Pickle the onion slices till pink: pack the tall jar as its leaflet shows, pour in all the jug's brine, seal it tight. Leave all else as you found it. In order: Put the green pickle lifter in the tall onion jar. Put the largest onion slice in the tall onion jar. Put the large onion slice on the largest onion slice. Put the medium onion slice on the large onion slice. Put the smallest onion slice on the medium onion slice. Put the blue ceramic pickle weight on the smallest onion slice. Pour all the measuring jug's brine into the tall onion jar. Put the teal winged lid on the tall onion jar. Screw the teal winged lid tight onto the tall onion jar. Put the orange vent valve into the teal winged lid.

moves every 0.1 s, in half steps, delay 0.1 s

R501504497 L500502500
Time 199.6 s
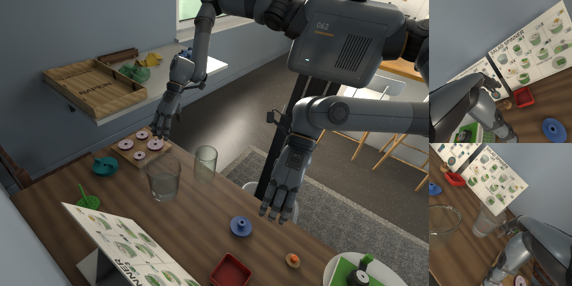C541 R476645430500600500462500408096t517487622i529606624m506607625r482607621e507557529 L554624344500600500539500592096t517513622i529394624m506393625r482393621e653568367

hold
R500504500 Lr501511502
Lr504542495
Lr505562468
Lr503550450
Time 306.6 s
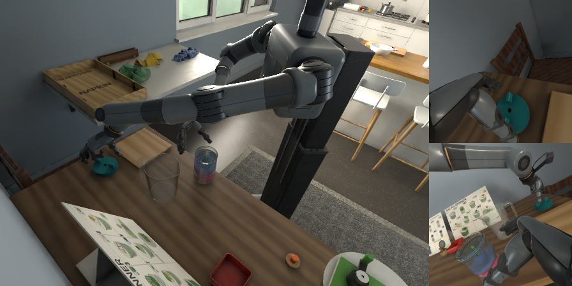C541 R501665432545542422413500450096t517487622i529605624m506607625r482607621e534621560 L413677415501600500595499531096t517512622i529394624m506393625r487460566e510593389

hold
hold
hold
hold
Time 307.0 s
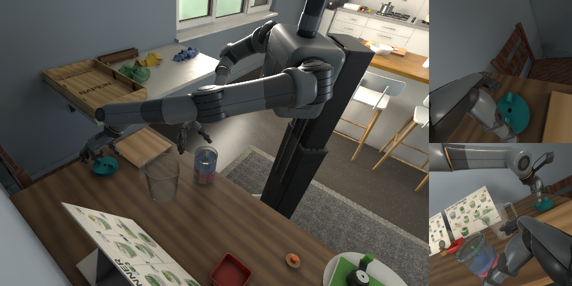C541 R501665432545542422413500450096t517487622i529605624m506607625r482607621e534621560 L413677415501600500595499531096t517512622i529394624m506393625r487460566e510593389

hold
hold
hold
hold
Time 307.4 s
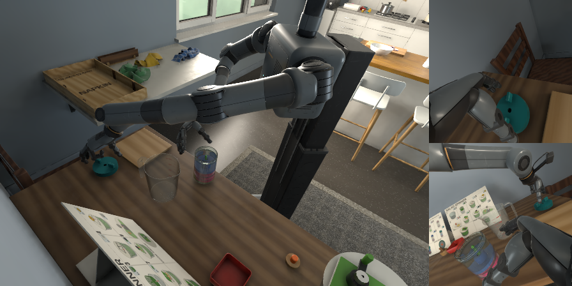C541 R501665432545542422413500450096t517487622i529605624m506607625r482607621e534621560 L413677415501600500595499531096t517512622i529394624m506393625r487460566e510593389

hold
hold
hold
hold
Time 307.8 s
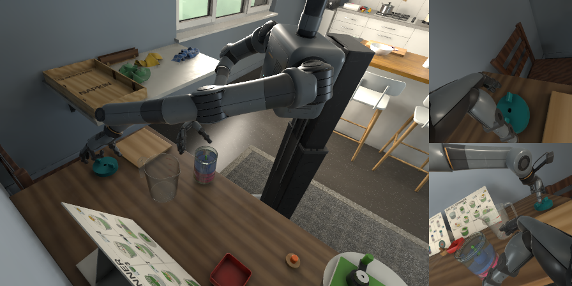C541 R501665432545542422413500450096t517487622i529605624m506607625r482607621e534621560 L413677415501600500595499531096t517512622i529394624m506393625r487460566e510593389

hold
L497518499499498503500
L496534497
L499544498
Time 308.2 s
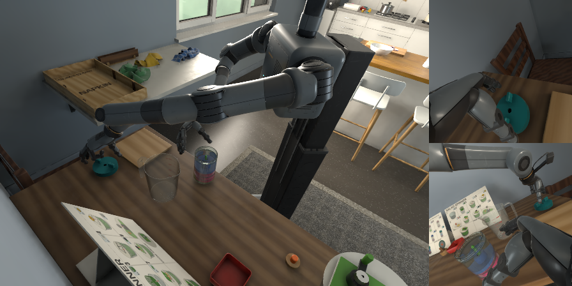C541 R501665432545542422413500450096t517487622i529605624m506607625r482607621e534621560 L413678415500600500595500531096t517512622i529394624m506393625r487460566e510593390

L499544498500498500500
L497538499
L498530501
L496516502
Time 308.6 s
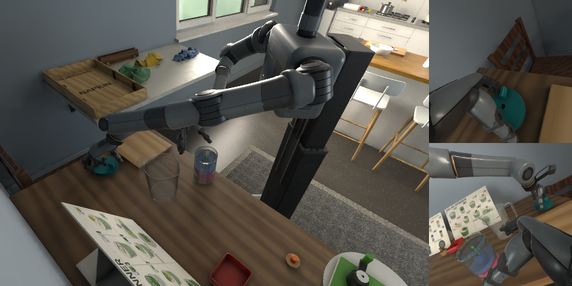C541 R501665432545542422413500450096t517487622i529605624m506607625r482607621e534621560 L413686415500600500595500532096t517512622i529394624m506393625r487460566e511600395

L497508499
hold
hold
hold
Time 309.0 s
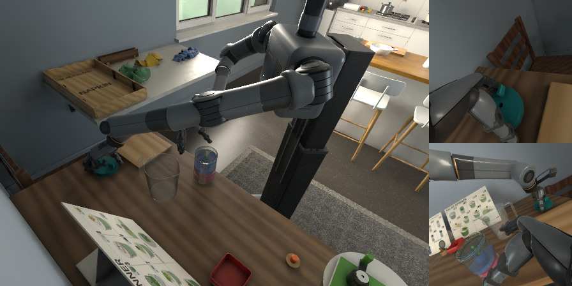C541 R501665432545542422413500450096t517487622i529605624m506607625r482607621e534621560 L413688415500600500595500532096t517512622i529394624m506393625r487460566e511601396

hold
L496504502
hold
L496504502
